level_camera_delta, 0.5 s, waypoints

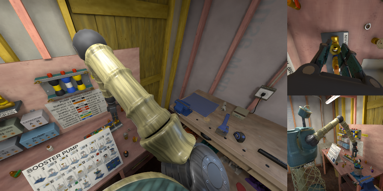R -277 706 637, 0 100 0, 36 -1 -93, 29. Base. Head -49 35. Camera 822, 0 58 81, 100 0 0

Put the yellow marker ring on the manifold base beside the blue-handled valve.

R501501501500500500471 B500500500 E500500
